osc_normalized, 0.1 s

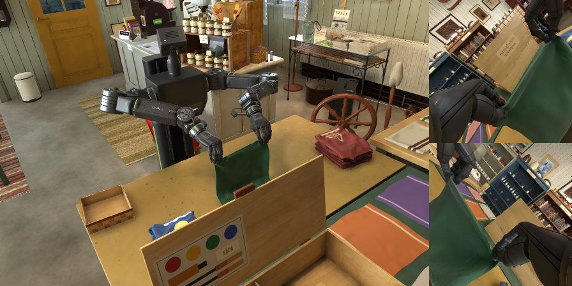R 645 -123 215, 38 0 -92, 87 33 36, 0, tips 13 35 104, 18 43 106, 4 42 105, -11 39 102, -23 39 92. L 646 79 214, 38 -1 -92, -86 35 -36, 0, tips 11 -34 105, 18 -43 106, 3 -42 107, -10 -38 102, -23 -39 92. Base. Camera 1516 -608 888, -75 41 -52, 52 85 -8

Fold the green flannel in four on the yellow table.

[-0.068, -0.001, -0.041, -0.010, 0.025, -0.004, 1.00, 0.000, 0.000, 0.000, 0.000, 0.000, 0.000, 0.000, 0.000, 0.000, 0.000, 0.000, 0.000, 0.000, 0.000, 0.000, -0.073, 0.000, -0.042, -0.001, 0.014, -0.001, 1.00, 0.000, 0.000, 0.000, 0.000, 0.000, 0.000, 0.000, 0.000, 0.000, 0.000, 0.000, 0.000, 0.000, 0.000, 0.000, 0.000, 0.000, 0.000]
